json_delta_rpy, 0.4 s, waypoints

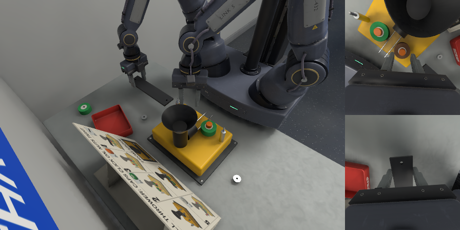R 332 -351 88, -1 0 -100, -100 -1 1, 53. L 336 -40 165, 11 8 -99, 59 -80 0, 42. Base. Camera 710 280 676, -44 -48 -76, -70 71 -5

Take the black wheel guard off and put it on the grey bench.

{"right": {"position": {"x": 2.0, "y": -24.3, "z": -66.6}, "rotation": {"roll": 0.0, "pitch": -0.4, "yaw": -0.4}, "grip": 0.40}, "left": {"position": {"x": 0.1, "y": 0.3, "z": 0.1}, "rotation": {"roll": -0.4, "pitch": 0.3, "yaw": -0.4}}, "base": {"forward": 0.5, "left": 0.5, "turn_left": 0.0}}
